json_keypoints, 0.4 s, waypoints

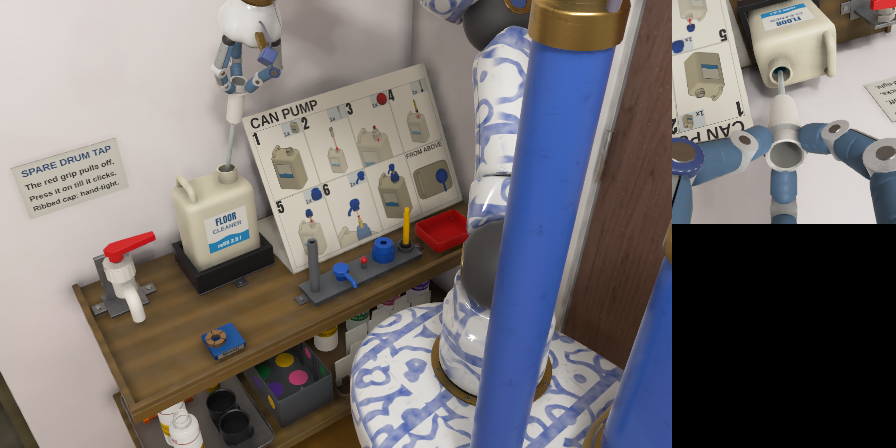R 535 60 386, 36 7 -93, 69 65 32, 20, tips 0 -17 146, 16 9 146, -16 9 146. Base. Camera -275 517 781, 64 -50 -59, -63 -77 -3
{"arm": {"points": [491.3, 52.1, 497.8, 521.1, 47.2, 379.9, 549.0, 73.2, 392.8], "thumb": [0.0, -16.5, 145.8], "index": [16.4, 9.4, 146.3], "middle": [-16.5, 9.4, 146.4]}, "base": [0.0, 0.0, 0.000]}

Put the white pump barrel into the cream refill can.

{"arm": {"points": [596.9, 68.8, 437.8, 591.0, 64.3, 317.3, 614.2, 75.0, 318.5], "thumb": [0.0, -7.1, 141.4], "index": [2.7, 3.1, 139.3], "middle": [-3.2, 0.7, 139.3]}}
